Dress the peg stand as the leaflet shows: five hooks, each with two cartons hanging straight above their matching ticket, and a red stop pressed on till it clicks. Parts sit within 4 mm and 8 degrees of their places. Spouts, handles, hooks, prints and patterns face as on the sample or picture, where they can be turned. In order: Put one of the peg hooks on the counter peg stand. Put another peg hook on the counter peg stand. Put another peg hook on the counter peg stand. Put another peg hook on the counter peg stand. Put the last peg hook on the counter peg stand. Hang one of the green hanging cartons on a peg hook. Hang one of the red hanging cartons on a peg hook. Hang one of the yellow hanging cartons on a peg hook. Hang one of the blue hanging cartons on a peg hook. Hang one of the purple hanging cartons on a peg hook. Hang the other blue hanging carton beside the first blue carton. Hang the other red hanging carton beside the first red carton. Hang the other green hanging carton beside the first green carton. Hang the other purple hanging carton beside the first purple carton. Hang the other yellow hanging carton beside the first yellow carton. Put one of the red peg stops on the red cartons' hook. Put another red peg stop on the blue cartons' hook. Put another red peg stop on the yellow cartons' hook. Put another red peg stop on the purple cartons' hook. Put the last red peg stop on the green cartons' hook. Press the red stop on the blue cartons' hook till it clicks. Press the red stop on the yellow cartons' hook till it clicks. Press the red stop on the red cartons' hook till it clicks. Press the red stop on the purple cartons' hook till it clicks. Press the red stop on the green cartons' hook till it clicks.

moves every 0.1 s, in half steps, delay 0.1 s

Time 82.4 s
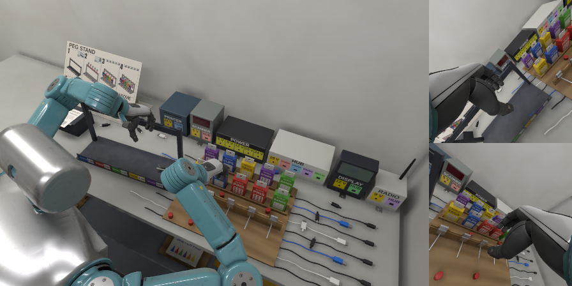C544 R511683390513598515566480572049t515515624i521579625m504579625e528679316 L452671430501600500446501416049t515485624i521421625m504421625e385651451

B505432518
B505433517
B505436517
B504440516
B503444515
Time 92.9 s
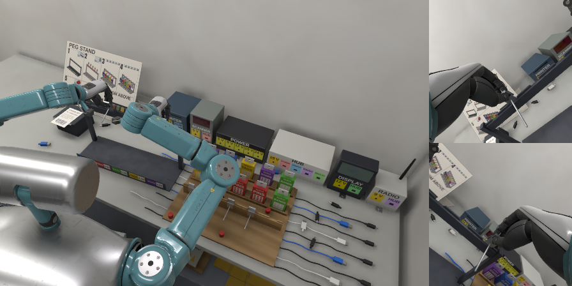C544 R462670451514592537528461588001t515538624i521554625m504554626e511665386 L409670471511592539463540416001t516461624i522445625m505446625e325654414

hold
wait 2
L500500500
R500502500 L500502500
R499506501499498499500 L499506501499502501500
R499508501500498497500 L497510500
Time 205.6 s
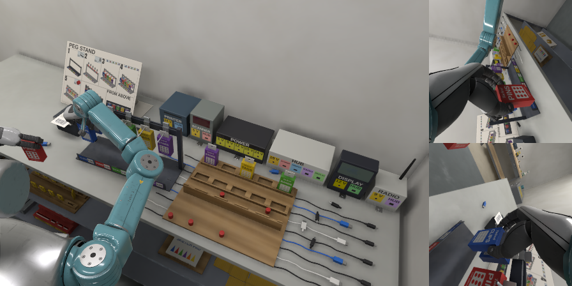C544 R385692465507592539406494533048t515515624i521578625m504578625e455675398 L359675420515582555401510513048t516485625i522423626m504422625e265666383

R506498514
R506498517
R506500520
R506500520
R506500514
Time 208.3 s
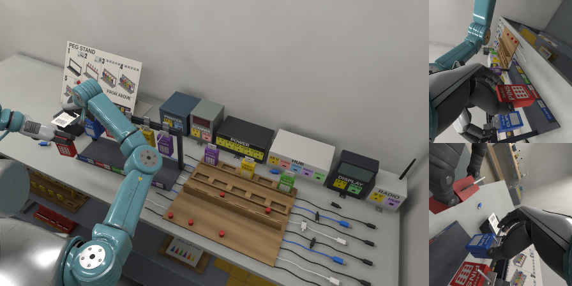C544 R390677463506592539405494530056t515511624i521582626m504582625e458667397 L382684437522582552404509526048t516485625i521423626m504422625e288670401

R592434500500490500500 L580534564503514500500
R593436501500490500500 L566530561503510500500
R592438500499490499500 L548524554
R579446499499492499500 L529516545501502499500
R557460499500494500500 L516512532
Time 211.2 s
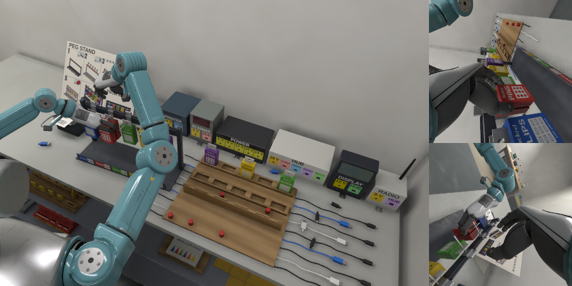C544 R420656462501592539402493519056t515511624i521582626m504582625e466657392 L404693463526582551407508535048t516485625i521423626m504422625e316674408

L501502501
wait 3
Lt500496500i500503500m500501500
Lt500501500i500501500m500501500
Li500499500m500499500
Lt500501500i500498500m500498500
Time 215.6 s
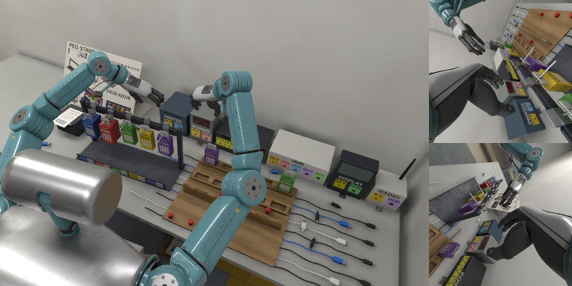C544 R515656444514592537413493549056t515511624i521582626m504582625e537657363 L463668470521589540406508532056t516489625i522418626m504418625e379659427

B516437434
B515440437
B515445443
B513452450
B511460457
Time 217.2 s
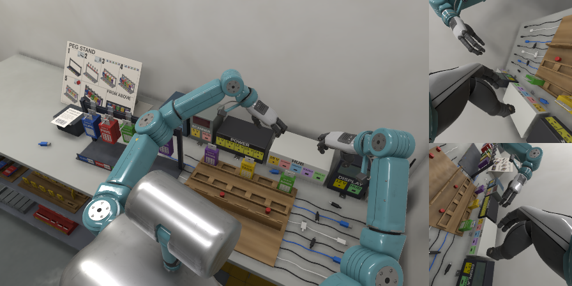C544 R594656400524592531432493573056t515511624i521582626m504582625e590657316 L553667440533589532420508559056t516489625i522418626m504418625e460659425

L521522484499496501500
L536542471497492503500
L550558460497486503500
L559568451497484503500
L561572448497484503500
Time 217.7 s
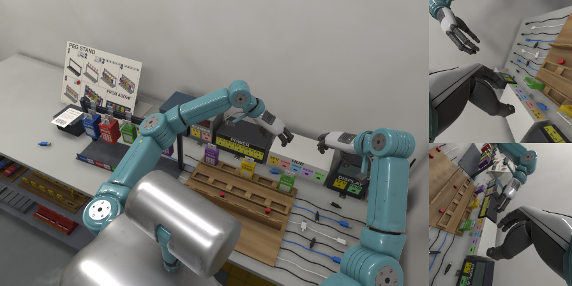C544 R595656400524592531432493573056t515511624i521582626m504582625e591657316 L562678433528590533415507552056t516489625i522418626m504418625e465663424

L559572451496486504500
L552570458496488501500e539518485
L538564472497492500500e524518490
L522560485499496501500
L510554496500498500500
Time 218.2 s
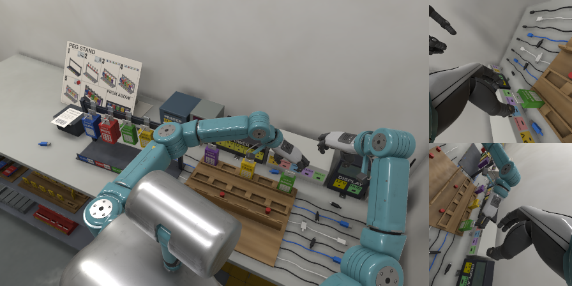C544 R595656400524592531432493573056t515511624i521582626m504582625e590657316 L574696423522592533410506543056t516489625i522418626m504418625e474669421

L504548501
L500534503
L500520503500500500500
L500510500
L500504500
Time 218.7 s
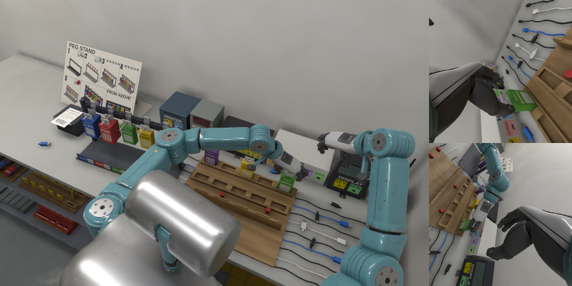C544 R595656400524592531432493573056t515511624i521582626m504582625e590657316 L575705423522592533410507542056t516489625i522418626m504418625e474673421

hold
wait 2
L501504501
L501508504
L504516507
L506522508
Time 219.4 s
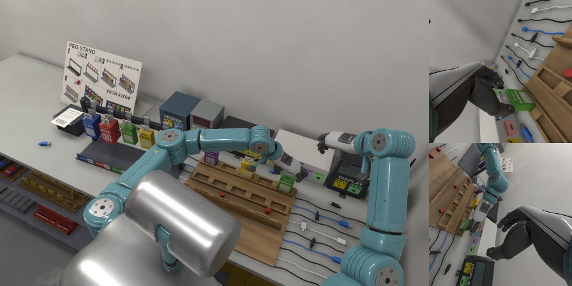C544 R595656400524592531432493573056t515511624i521582626m504582625e590657316 L576707423522592533410506542056t516489625i522418626m504418625e474674421

L507526510
L506526511
L504524510
L504518507
L504514504
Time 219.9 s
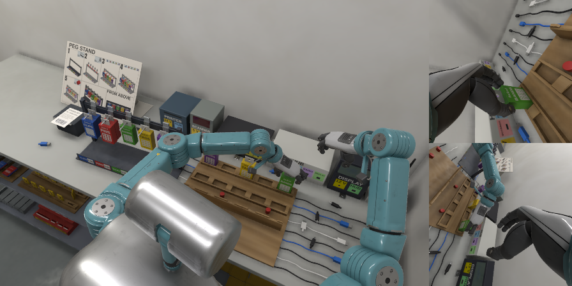C544 R595656400524592531432493573056t515511624i521582626m504582625e590657316 L577713426522592533410507542056t516489625i522418626m504418625e475678420

L501508501
L500504500
hold
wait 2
Lt499495499i500505499m500505500
hold
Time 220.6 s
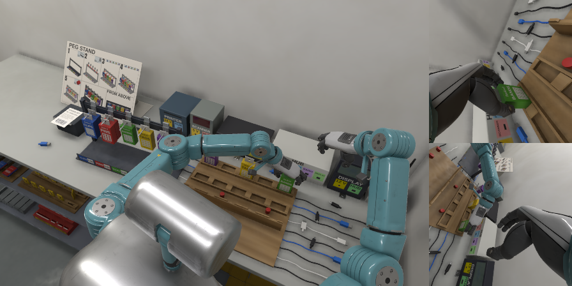C544 R595656400524592531432493573056t515511624i521582626m504582625e590657316 L578715426522592533410507542056t516489625i522418626m504418625e475678420

Lt500495500i500505500m500505500
Lt500499500i499500500m501500500
Lt500495500i499502500m500501500
Lt500491499i500504499
Lm500502499
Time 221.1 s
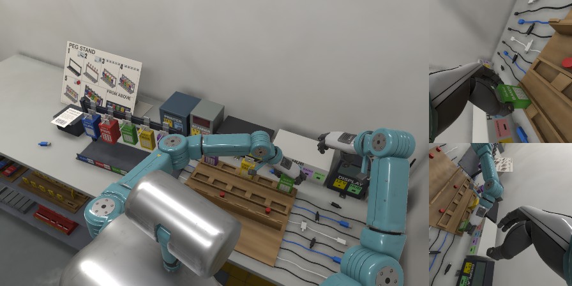C544 R595656400524592531432493573056t515511624i521582626m504582625e590657316 L578715426522592533410507542049t515486624i521422625m504421625e475678420

Li500506500m500504499
hold
hold
L500494500t501492499
L500486500
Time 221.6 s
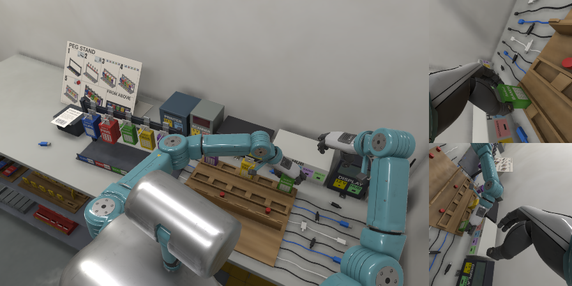C544 R595656400524592531432493573056t515511624i521582626m504582625e590657316 L578715426522592533410507542047t515485624i521423625m504422625e475678420

L500470500
L500456500
L493436499e497462503
L482420496499502501500e489454506
L460410495499504501500e472454512
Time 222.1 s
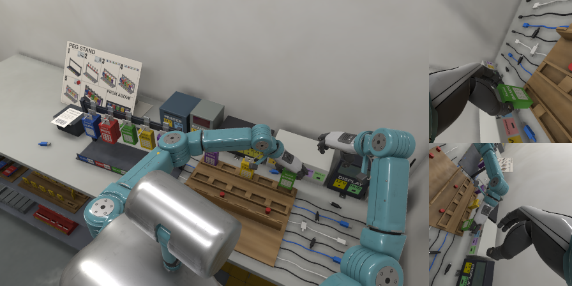C544 R595656400524592531432493573056t515511624i521582626m504582625e591657316 L577703426522592533410506542047t515485624i521423626m504422625e475671420

L442408491500506500500e455458518
L429410490500506500500e445460519
L426414490500506500500e444464518
L426416490500506500500e445464514
L425416489499506501500
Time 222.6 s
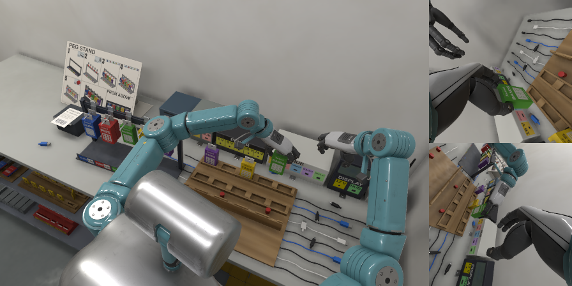C544 R595656400524592531432493573056t515511624i521582626m504582625e591657316 L560679423524592532412507547047t515485624i521423626m504422625e461660425

L423412487499506501500
L425414489499506501500
L431420491499506501500
L439430491500506500500
L456452494
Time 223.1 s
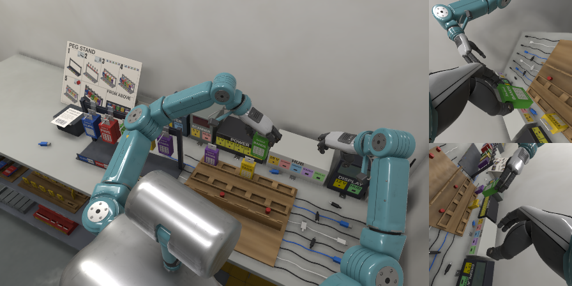C544 R595656400524592531432493573056t515511624i521582626m504582625e591657316 L541657421526592530415507552047t515485624i521423626m504422625e450652426

L476474496
L492490500
hold
hold
Lt499492499m500503500 B500501501
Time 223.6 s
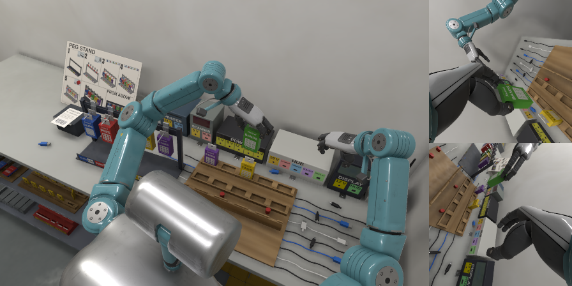C544 R595656400524592531432493573056t515511624i521582626m504582625e591657316 L536652420526592530415507553047t515485624i521423626m504422625e448651425

B498507505
B495519513
B492532523
B489543532
B487551538
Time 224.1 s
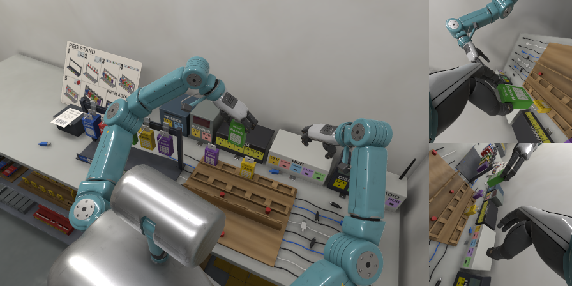C544 R576656413522592532428493569056t515511624i521582626m504582625e577657330 L517652430524592532412506547047t514485624i521423626m504422625e428651430

L499498499500502500500 B485557542
L499498499 B484560544
B484559543
B485554540
B487547536
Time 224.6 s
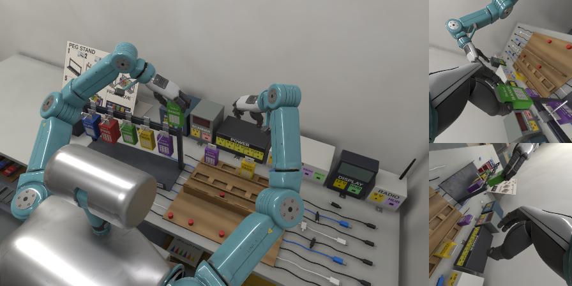C544 R525656443517592535417494556056t515511624i521582626m504582625e540657360 L464652449519592535406507533047t514485624i521423626m504422625e377651435

B490538529
B493527520
Lt501492499 B496515511
hold
hold
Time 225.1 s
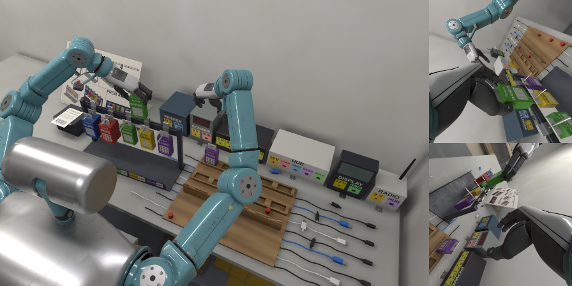C544 R503656452515592536414494550056t515511624i521582626m504582625e524657371 L441652454516592536404507527047t515485624i521423626m504422625e356651434

hold
L499500501
hold
hold
hold
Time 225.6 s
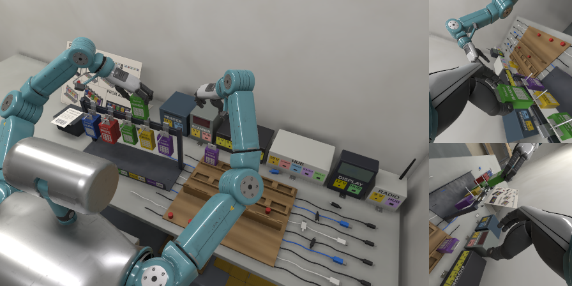C544 R504656452514592537414493550056t515511624i521582626m504582625e524657370 L442652454516592536404506527047t515485624i521423626m504422625e357651434

R500514500500498500500
R500532500500496500500
R503560503500494500500
R504584504500492500500
R504600504500490500500
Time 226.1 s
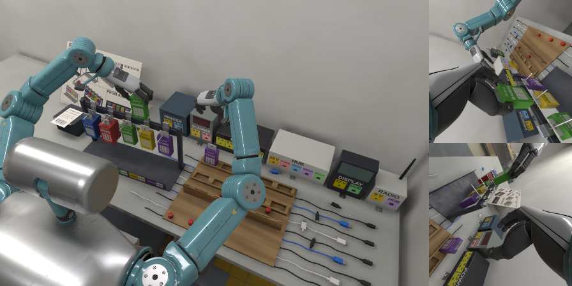C544 R504668452513592537412494547056t515511624i521582626m504582625e528666369 L442652454516592536404506527047t515485624i521423626m504422625e357651434

R503606503500488500500
R503604503500488500500
R503598503500490500500
R503584503e510544487
R501568504500498500500
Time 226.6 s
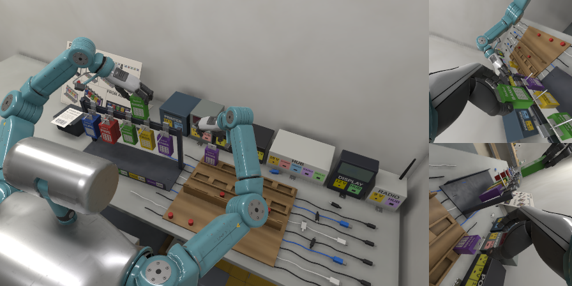C544 R505694453510592538408494539056t515511624i521582626m504582625e531682366 L442652454516592536404506527047t515485624i521423626m504422625e357651434

R501556504500498500500
R500548503
R501534501
R501520501
R501510501
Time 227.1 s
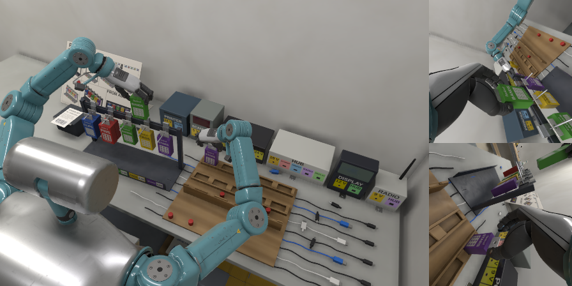C544 R505705454510592538408494538056t515511624i521582626m504582625e532688364 L442652454516592536404506527047t515485624i521423626m504422625e357651434

hold
hold
hold
R499504501
R500510503
R502518507
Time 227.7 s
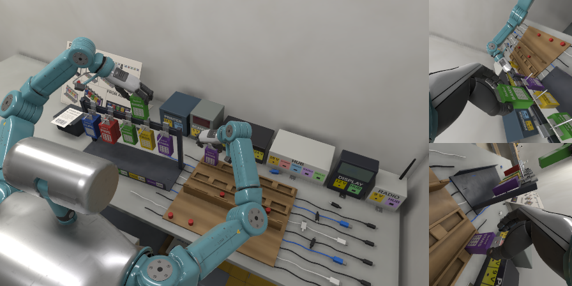C544 R505707454510592538408494538056t515511624i521582626m504582625e531689364 L442652454516592536404506527047t515485624i521423626m504422625e357651434

R503524508
R504526510
R504526510
R502522510
R502518507 Lt502492499i500505499
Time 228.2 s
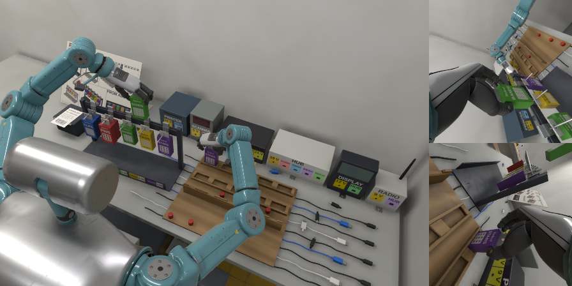C544 R506713457510592538408494538056t515511624i521582626m504582625e530691365 L442652454516592536404506527047t515485624i521423626m504422625e357651434

R500514506
R500508503
R500504503
hold
R500500500 Lt499492499
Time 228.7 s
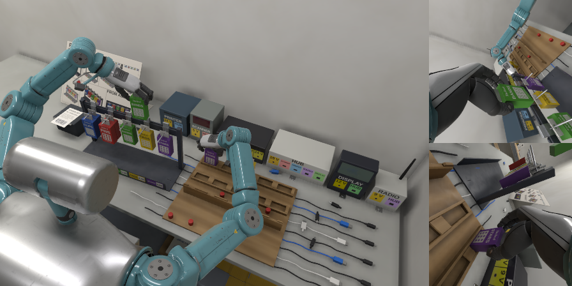C544 R506715458510592538408494538056t515511624i521582626m504582625e529692366 L442652454516592536404506527047t516485624i521423625m504422625e357651434

hold
Rt500503500i500497500m500497500
Rt500506500i500495500m500495500
Ri500495500
Rt499500500i500495500m500495500
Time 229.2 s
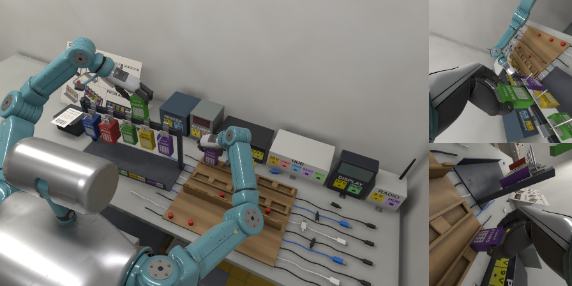C544 R506715458510592538408494538050t515514624i521579626m504579625e529692366 L442652454516592536404506527047t515485624i521423625m504422625e357651434

Rt500503500i500498500m500499500
Rt501508499i500497499
Rt501510499i500497499
Rt501510499i500495499m500497499
Rt500508499
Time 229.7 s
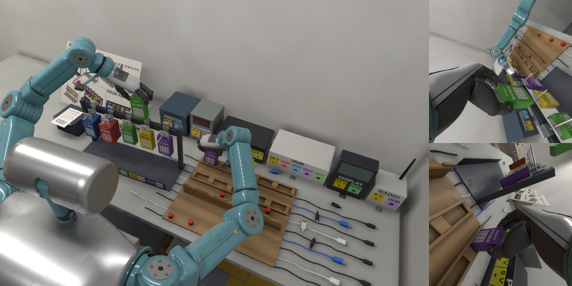C544 R506715457510592538408494538048t515516624i521578625m504578625e529692366 L442652454516592536404506527047t515485624i521423625m504422625e357651434

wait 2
R500494500 L489506492
R500486500 L474516481500502500500
R500470500 L451530464500506500500
R499456499 L434542456499508499500
R491442489 L430560457499508499500
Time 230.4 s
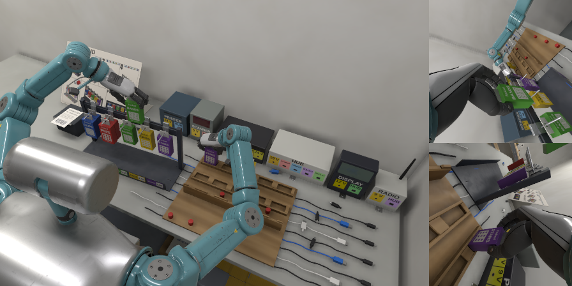C544 R507711457510592538408494538048t515515624i522578625m504578625e529689367 L435657449517592536405506529047t515485624i521423625m504422625e346656433

R483436475 L439576466497508500500
R471446450500498500500e526486476 L449592478499508501500e423552473
R456462427e536498460 L457602489499508501500e429550470
R446474412500498500500 L465598499497508500500e440548470
R440480406500496500500 L475584509499506499500
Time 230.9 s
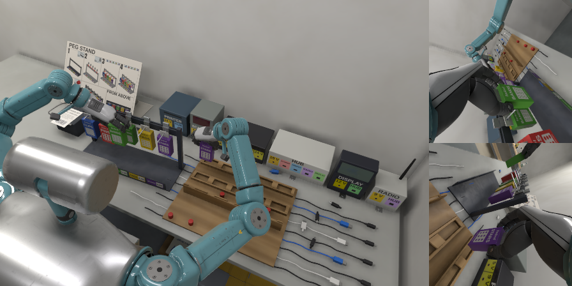C544 R499697445510592539407494537048t515515624i522578625m504578625e536687359 L421679443520592534407507536047t515485624i521423625m504422625e326670426

R436482411499496501500 L490562521500504500500
R429482423 L503538531
R416484452499498501500 L508520530
R402486478499496501500 L506510523
R391486495
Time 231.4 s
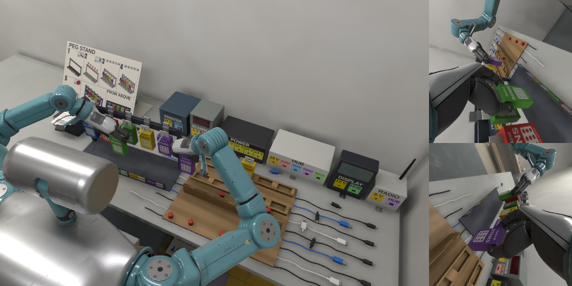C544 R479692427509592539407494535048t515515624i522578625m504578625e536687359 L420692449521592533408508538047t515485624i521423625m504422625e325674426

R391488506500496500500
R408492514
R434498522500498500500
R469504532
R495510534
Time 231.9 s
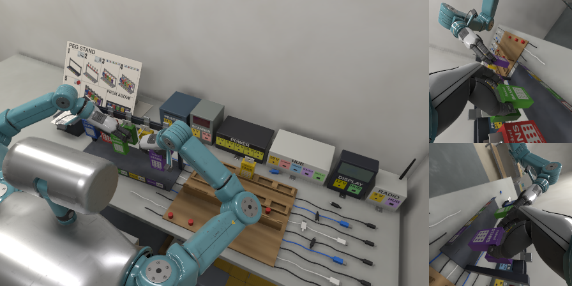C544 R456691431508592539406494533048t515515624i522578625m504578625e525684372 L420692449521592533408508538047t515485624i521423625m504422625e325674426

R506510525
R505506515
hold
R501500501
hold
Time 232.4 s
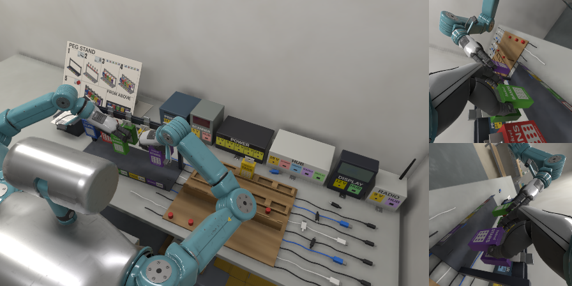C544 R457692435508592539406494533048t515515624i522578625m504578625e524684372 L420692449521592533408508538047t515485624i521423625m504422625e325674426

hold
R501500501 L501500501
R501500504 L503500503
R503500506 L504502504503500500500
R503500508501500499500 L504502507503498500500
R503498508 L503502508
R504500510 L504500510501500499500
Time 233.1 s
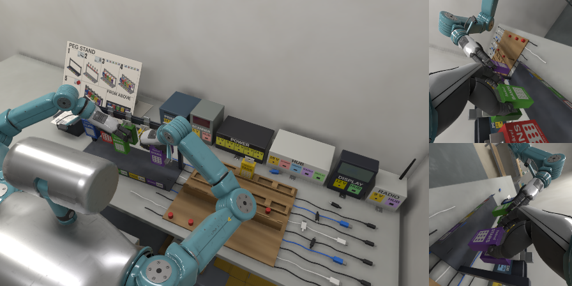C544 R457692437508591540406494533048t515515624i522578625m504578625e524684373 L421692451521591535408507537047t515485624i521423625m504422625e326675427

R506500514 L506500514
R506500517 L507500515
R506498520 L507500518
R506498520 L507500521
R505500515 L506500517
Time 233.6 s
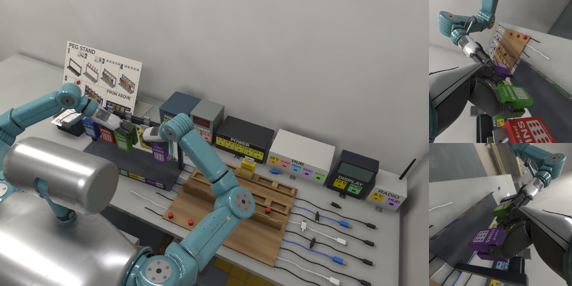C544 R459692441508592539406494533048t515515624i522578625m504578625e522684374 L422692455522591535408507538047t515485624i521423625m504422625e329675428

R504502510 L504500510
Rt501508500i499495500 L501500504
L500502500
R500500500
hold
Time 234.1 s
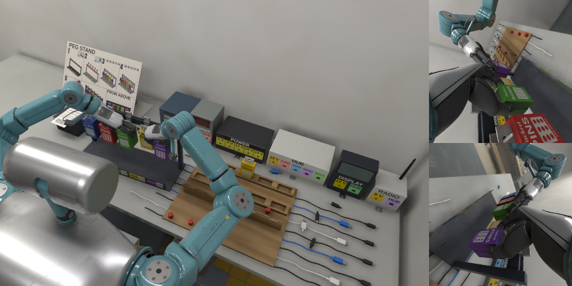C544 R460692443508591540406494533048t515515625i521578625m504578625e522684374 L423692457522591535408507538047t515485624i521423625m504422625e330675429

hold
Rt500504500i500497500m500498500 Lt500496500i500502500m500502500
Rt499500500i500499500m500499500 Lt500501500i500501500m500501500
Rt500499500i500501500m500501500 Li500499500m500499500
Rt500499500i500502500m500502500 Lt500501500i500498500m500498500
Rt500498500i500503500m500503500 Lt500501500i500497500m500497500
Rt500497500i500503500m500503500 Lt500502500i500497500m500497500
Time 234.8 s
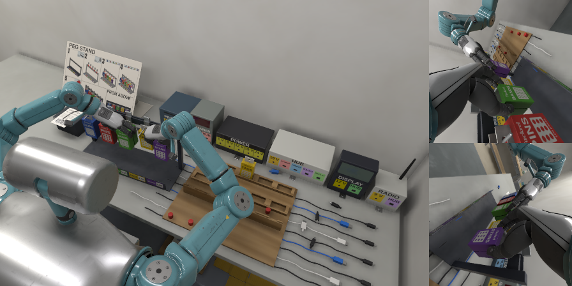C544 R460692443508591540406494533052t515513625i521580626m504580625e522684374 L423692457522591535408507538052t515487624i521420625m504420626e330675429

Lt500502500
Rm500501500 Lt500501500
R499498499 L499498499i500499500
R499494496t500500499 L499494496
R496484487 L496482487
